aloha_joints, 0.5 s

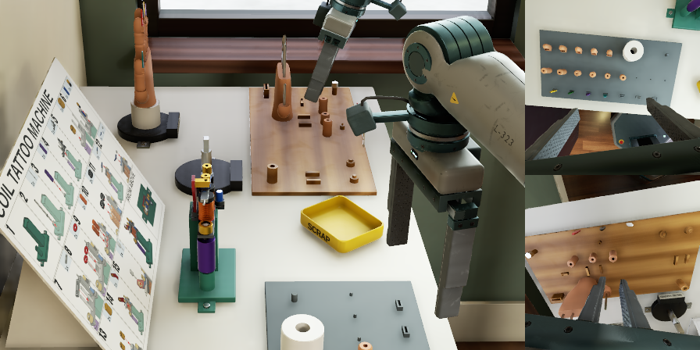R joints 67 86 -79 136 64 -78 -98, 442 -458 98, 27 -10 -96, 49 87 5, 27. L joints 78 41 -70 118 88 -105 75, 528 195 178, 0 0 -100, 0 -100 0, 128. Torso joints 695. Base. Camera 914 925 767, -23 -83 -50, -97 25 1
[1.364, 0.724, -1.214, 2.058, 1.533, -1.835, 1.302, 1.00, 1.175, 1.503, -1.375, 2.365, 1.121, -1.356, -1.704, 0.21, 0.695, 0.000, 0.000, 0.000]

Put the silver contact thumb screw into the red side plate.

[1.363, 0.724, -1.215, 2.056, 1.531, -1.835, 1.301, 1.00, 1.152, 1.721, -1.454, 2.133, 1.392, -1.226, -2.089, 0.21, 0.696, 0.000, 0.000, 0.000]
